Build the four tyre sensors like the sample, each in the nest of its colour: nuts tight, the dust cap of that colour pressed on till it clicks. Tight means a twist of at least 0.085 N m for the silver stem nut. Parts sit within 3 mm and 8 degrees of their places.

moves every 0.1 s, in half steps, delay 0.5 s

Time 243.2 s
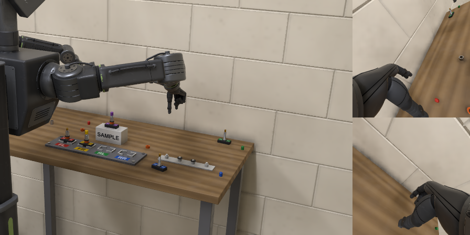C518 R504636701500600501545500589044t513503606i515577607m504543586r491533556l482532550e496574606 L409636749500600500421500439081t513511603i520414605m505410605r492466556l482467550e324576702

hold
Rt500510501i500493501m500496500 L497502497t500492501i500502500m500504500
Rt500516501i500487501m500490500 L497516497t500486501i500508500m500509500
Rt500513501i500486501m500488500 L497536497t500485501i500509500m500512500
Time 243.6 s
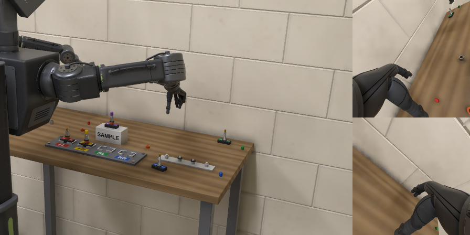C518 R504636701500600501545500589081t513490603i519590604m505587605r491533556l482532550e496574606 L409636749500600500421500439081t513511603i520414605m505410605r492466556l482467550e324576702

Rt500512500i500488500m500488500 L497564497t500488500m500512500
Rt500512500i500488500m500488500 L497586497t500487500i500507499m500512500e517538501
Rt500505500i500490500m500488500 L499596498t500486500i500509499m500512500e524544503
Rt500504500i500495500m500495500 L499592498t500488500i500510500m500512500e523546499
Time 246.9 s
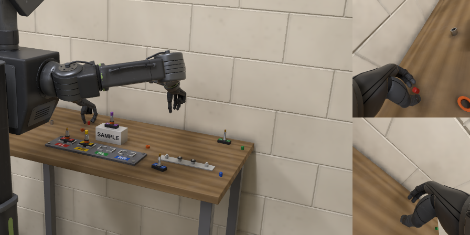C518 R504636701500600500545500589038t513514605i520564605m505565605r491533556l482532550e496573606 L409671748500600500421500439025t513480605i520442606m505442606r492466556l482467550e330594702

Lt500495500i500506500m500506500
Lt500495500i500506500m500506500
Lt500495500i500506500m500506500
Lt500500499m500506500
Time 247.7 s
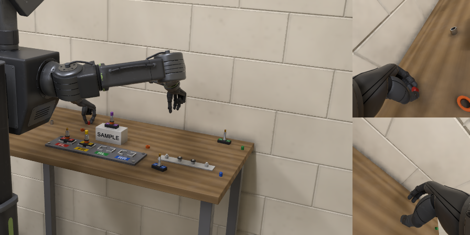C518 R504636701500600501545500589038t513514605i520564605m505565605r491533556l482532550e496573606 L409671748500600500421500439007t513472605i520452606m505452606r492466556l482467550e330594702

L497472497r500500498l500500498
L495452497500504500500i499505498m500504498r500500498
L492436494500508500500e480464504
L479412481500514500500r500500498l501499498e460450506
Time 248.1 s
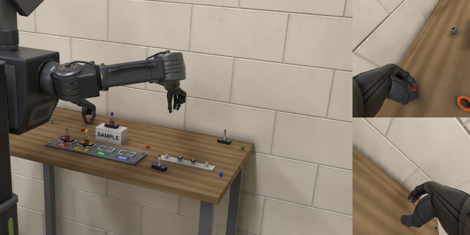C518 R504636701500600501545500589038t513514605i520564605m505565605r491533556l482532550e496573606 L409671748500600500421500439006t513472604i520453605m505453605r492466554l482467549e330594702

Re498502504 L462396469499518498500e438438501
L442392452499522498500
L422400435497524500500r499499499l500500499
L407418424498524501500
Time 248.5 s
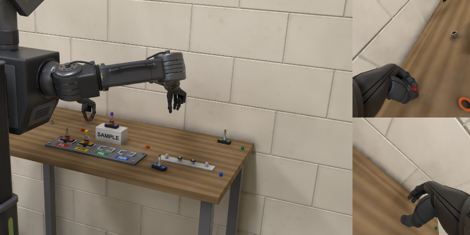C518 R504636701500600500545500589038t513514605i520564605m505565605r491533556l482532550e496573606 L408664748500600501420500440005t513471605i520453606m506453605r492466551l482467547e328590702

L397434415498524501500
L392452409498524501500e373478457
L389464406497524500500r500499499l500499499e376488449
L388476404497524500500
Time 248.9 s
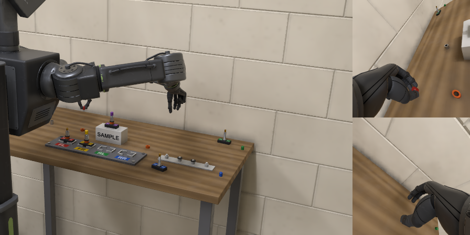C518 R504636701500600501545500589038t513514605i520564605m505565605r491533556l482532550e496573606 L403650743500600501415501448005t513471605i520453605m506453605r492466550l483466545e319582702

L386484403496524501500
L385490404497526503500
L385494404497526503500
L390498407498524501500
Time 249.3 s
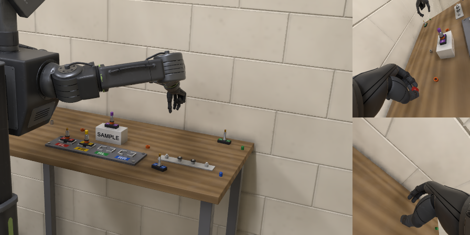C518 R504636701500600500545500589038t513514605i520564605m505565605r491533556l482532550e496573606 L384638728500600501408501461005t513471605i520453605m506453605r491466549l482466544e293575695

L400498412497522500500
L420500429497518500500
L443500449498512501500
L467502471498508501500
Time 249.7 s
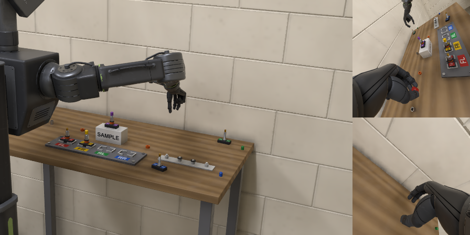C518 R504636701500600500545500589038t513514605i520564605m505565605r491533556l482532550e496573606 L368636714500600501404501473005t513471605i520453605m506453605r491465549l482465544e278577686

hold
hold
hold
L497498497498500501500
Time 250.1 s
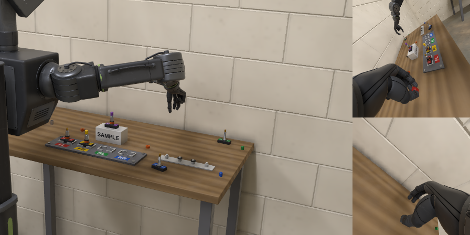C518 R503636701500600501545500589038t513514605i520564605m505565605r491533556l482532550e496573606 L352636701501600501401501484005t513471605i520453605m506453605r491465549l482465544e262582670

hold
hold
hold
hold
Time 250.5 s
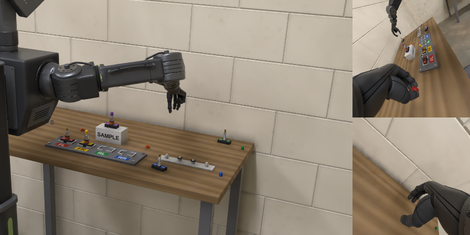C518 R504636701500600500545500589038t513514605i520564605m505565605r491533556l482532550e496573606 L349636698500600500401500486005t513471605i520453605m506453605r491465549l482465544e259584665

hold
L502500499
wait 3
B500499500
B501493500
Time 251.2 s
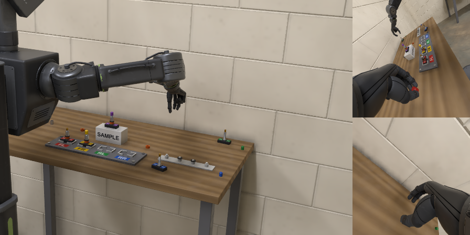C518 R504636701500600500545500589038t513514605i520564605m505565605r491533556l482532550e496573606 L349636698500600500401500486005t513471605i520453605m506453605r491465549l482465544e259584665

L500498497 B502481500
B504467500
B505455500
B506447500
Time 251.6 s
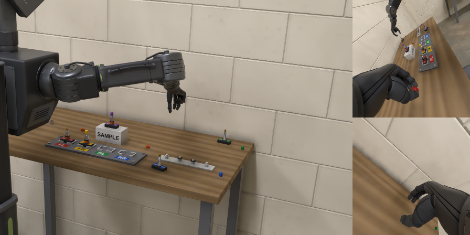C518 R504636701500600500545500589038t513514605i520564605m505565605r491533556l482532550e496573606 L349636698500600500401500486005t513471605i520453605m506453605r491465549l482465544e260584665

B507443500
B507443500
B506446501
B505452501
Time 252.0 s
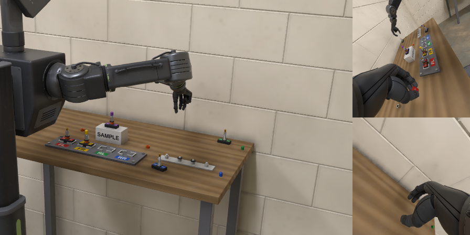C518 R512635698501600500545499589038t513514605i520564605m505565605r491533556l482532550e504573604 L358637696500600500401500486005t513471605i520453605m506453605r491465549l482465544e267584664

B504461500
B503473499
B502486500
R490496501499500498500
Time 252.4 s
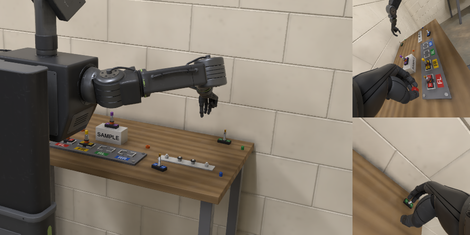C518 R541636690500600501545500589038t513514605i520564605m505565605r491533556l482532550e533573596 L387636688500600500401500486005t513471605i520453605m506453605r491465549l482465544e296584655

hold
hold
hold
hold
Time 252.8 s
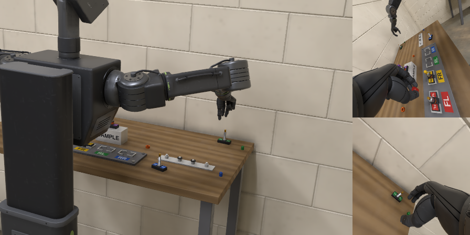C518 R553636686499600501545500589038t513514605i520564605m505565605r491533556l482532550e544573592 L399636684499600500401499486005t513471605i520453605m506453605r491465549l482465544e307584652

hold
hold
hold
R503498513 L496516501
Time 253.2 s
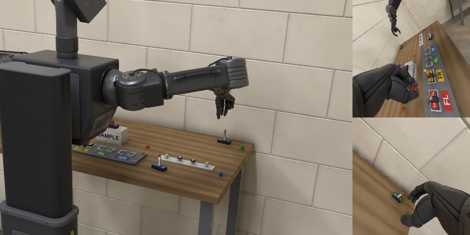C518 R552636687500600500545500589038t513514605i520564605m505565605r491533556l482532550e545573593 L398636685500600500401500486005t513471605i520453605m506453605r491465549l482465544e308584651

R512498529 L497536503
R523502557 L497558503
R533510580 L497572503
R536530593 L497566500
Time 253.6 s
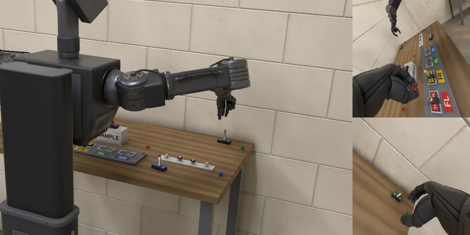C518 R552636687500600500545500589038t513514605i520564605m505565605r491533556l482532550e545573593 L398636685500600500401500486005t513471605i520453605m506453605r491465549l482465544e308584651

R537550592 L497552500
R529572573 L499530498
R521584548
R511576525 L499504496
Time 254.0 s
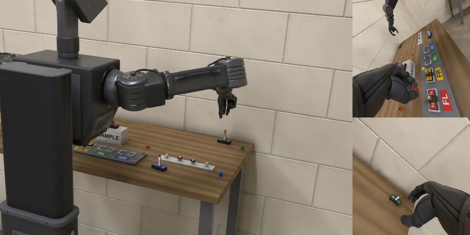C518 R555636693500600500545500589038t513514605i520564605m505565605r491533556l482532550e544574597 L398643685500600500401500486005t513471605i520453605m506453605r491465549l482465544e309584652

R505558509e477536528
R501534502
hold
hold
